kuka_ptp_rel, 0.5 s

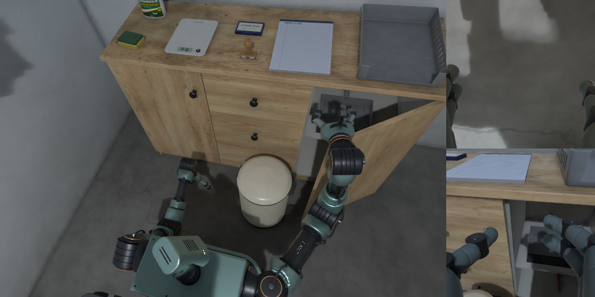R joints 83 25 100 36 -108 92, 600 -327 830, 95 16 -29, 17 -98 4, 50, tips 0 -34 145, 12 33 147, -12 33 146. L joints 25 0 81 0 -106 90, 544 238 134, 0 0 -100, 0 -100 0, 126, tips 0 75 145, 12 -74 147, -12 -74 147. Torso joints 40. Camera -44 -228 1568, 50 23 -84, 26 -96 -10

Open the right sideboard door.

R: PTP_REL {A1 -14.35, A2 -19.90, A3 13.90, A4 -39.06, A5 2.22, A6 -13.96}
R: GRIP(49.9)
L: PTP_REL {A1 -0.02, A2 0.01, A3 0.05, A4 0.02, A5 -0.02, A6 0.01}
